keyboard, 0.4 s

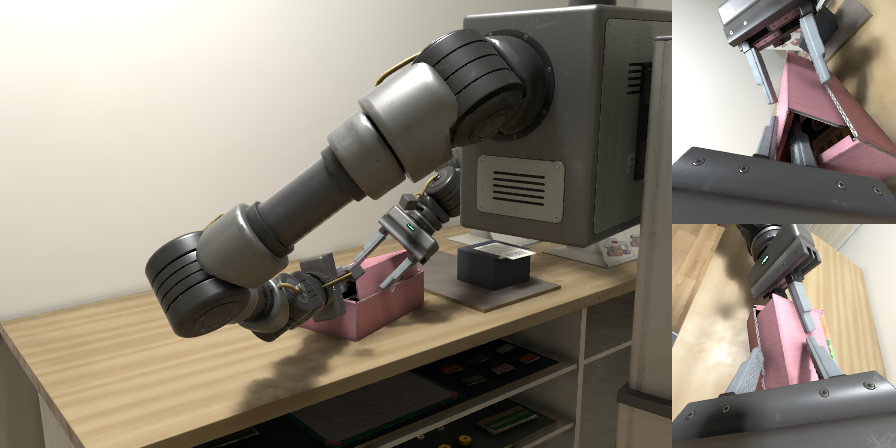R 60 383 1253, -72 68 -17, -65 -56 50, 60. L 4 392 1249, 38 12 92, 21 96 -21, 18. Base. Camera 492, -1 23 97, 100 3 0

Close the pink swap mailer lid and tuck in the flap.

L> a15 r5 s37 x1
